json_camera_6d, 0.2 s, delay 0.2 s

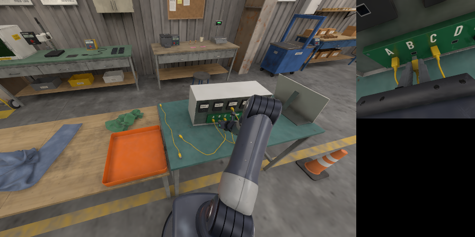R 340 27 947, -11 -16 98, 99 -10 9, 15. Base. Head 0 45. Camera 760, 0 -71 -70
{"arm": {"position": [0.340, 0.027, 0.947], "rotation": [-0.082, -0.982, -0.170, 0.991, -0.099, 0.092], "gripper": 0.015}, "base": [0.000, 0.000, 0.000], "head": [-0.001, 0.781]}

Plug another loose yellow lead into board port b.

{"arm": {"position": [0.338, 0.019, 0.954], "rotation": [-0.082, -0.981, -0.174, 0.991, -0.099, 0.092], "gripper": 0.000}, "base": [0.000, 0.000, 0.000], "head": [0.001, 0.780]}
